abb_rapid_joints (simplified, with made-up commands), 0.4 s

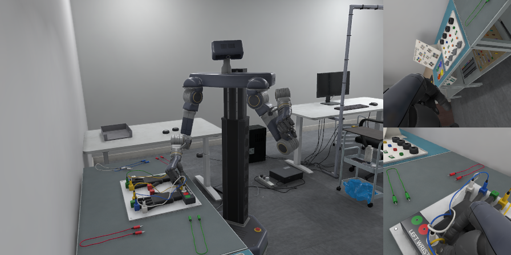R joints 26 17 -49 94 12 -58 46, 531 -36 837, 10 51 -86, 98 -18 1, 0, tips 16 38 125, 16 53 126, 7 45 63, -10 42 56, -22 42 51. L joints 84 39 -27 136 45 -111 -47, 320 448 1075, 20 61 -76, -95 31 0, 11, tips 15 -28 125, 15 -65 125, 6 -44 74, -10 -41 66, -21 -39 60. Torso joints 579. Base. Camera 1606 674 1451, -83 -49 -25, -50 87 -4
T_ROB_R: MoveAbsJ [26.2,16.8,-48.5,94.2,12.3,-58.0,45.8], v10, fine, tool0;
T_ROB_R: g_MoveTo 0.0;
T_ROB_R: Set_thumb [16.4,38.3,124.7];
T_ROB_R: Set_index [16.4,53.2,126.0];
T_ROB_R: Set_middle [6.6,44.6,63.0];
T_ROB_R: Set_ring [-9.8,41.7,56.4];
T_ROB_R: Set_little [-21.8,41.9,51.2];
T_ROB_L: MoveAbsJ [84.1,39.2,-26.8,136.1,45.0,-110.7,-46.7], v10, fine, tool0;
T_ROB_L: g_MoveTo 11.3;
T_ROB_L: Set_thumb [14.9,-28.2,124.6];
T_ROB_L: Set_index [15.1,-65.5,125.4];
T_ROB_L: Set_middle [6.4,-43.7,74.1];
T_ROB_L: Set_ring [-9.8,-40.6,65.8];
T_ROB_L: Set_little [-21.1,-38.9,59.7];
Set_torso [579.2];
Set_base [0.0,0.0,0.0];

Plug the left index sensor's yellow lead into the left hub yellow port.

T_ROB_R: MoveAbsJ [25.8,16.9,-48.4,94.9,12.1,-59.0,46.1], v10, fine, tool0;
T_ROB_R: Set_thumb [17.2,62.5,114.6];
T_ROB_R: Set_index [20.8,29.9,115.1];
T_ROB_R: Set_middle [6.6,45.4,62.2];
T_ROB_R: Set_ring [-10.6,42.4,55.6];
T_ROB_R: Set_little [-21.5,41.9,51.1];
T_ROB_L: MoveAbsJ [84.2,39.3,-26.6,136.2,45.2,-110.9,-46.7], v10, fine, tool0;
T_ROB_L: g_MoveTo 11.5;
T_ROB_L: Set_thumb [14.9,-27.7,124.9];
T_ROB_L: Set_index [14.7,-65.1,125.4];
T_ROB_L: Set_middle [6.4,-43.8,74.0];
T_ROB_L: Set_ring [-9.9,-40.7,65.5];
T_ROB_L: Set_little [-21.3,-39.3,59.3];
Set_base [0.1,0.1,0.0];
